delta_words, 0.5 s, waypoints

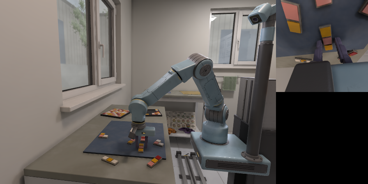R 5 357 686, 0 100 0, 100 0 -8, 31. Base. Camera 386, 0 15 99, 100 -1 0

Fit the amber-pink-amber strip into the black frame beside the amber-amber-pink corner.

R down 2 close 12 B500500500
